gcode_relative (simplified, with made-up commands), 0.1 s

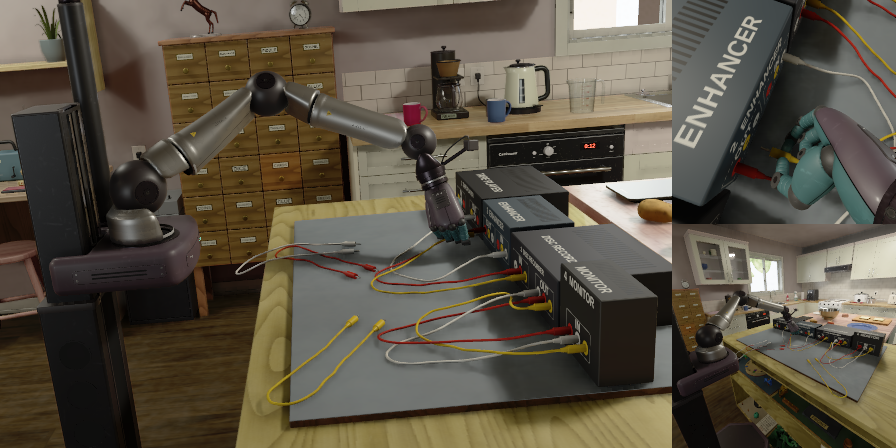R 741 35 41, 39 36 -85, -4 -91 -41, 1, tips 18 35 106, 19 56 108, 7 45 63, -10 43 56, -22 42 51. Base. Camera 419 -1499 547, 3 96 -28, 100 -5 -8

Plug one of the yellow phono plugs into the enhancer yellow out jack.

G91 G1 X1.0 Y-0.1 Z-0.4 A0.0 B0.0 C0.3 S0.2
